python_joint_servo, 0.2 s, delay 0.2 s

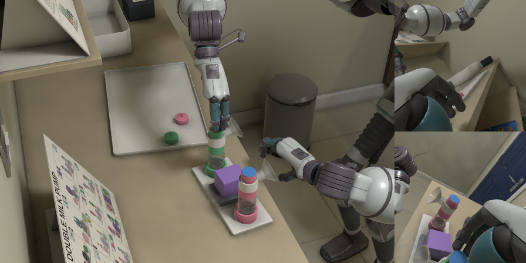R joints 114 45 -83 108 90 -57 -2, 698 -29 205, 1 2 -100, 43 90 2, 30, tips 21 32 153, 34 82 155, 9 83 154. L joints 34 25 -8 118 89 -73 -52, 554 58 41, 9 -57 -81, -14 80 -58, 62, tips 22 -16 153, 34 -99 155, 9 -99 155. Torso joints 440. Base. Camera 1371 1058 1213, -38 -67 -64, -87 50 -1
right.servo_j([1.985, 0.780, -1.445, 1.888, 1.575, -1.000, -0.029])
right.gripper.move(0.030)
right.move_thumb(0.021, 0.032, 0.153)
right.move_index(0.034, 0.082, 0.155)
right.move_middle(0.009, 0.083, 0.154)
left.servo_j([0.588, 0.444, -0.148, 2.068, 1.549, -1.280, -0.908])
left.gripper.move(0.062)
left.move_thumb(0.022, -0.016, 0.153)
left.move_index(0.034, -0.099, 0.155)
left.move_middle(0.009, -0.099, 0.155)
torso.move(0.440)
base.move(0.000, 0.000, 0.000)

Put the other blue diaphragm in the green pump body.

right.servo_j([1.990, 0.765, -1.453, 1.871, 1.578, -1.026, -0.030])
right.gripper.move(0.015)
right.move_thumb(0.022, 0.038, 0.152)
right.move_index(0.033, 0.078, 0.154)
right.move_middle(0.009, 0.080, 0.153)
left.move_middle(0.009, -0.100, 0.155)
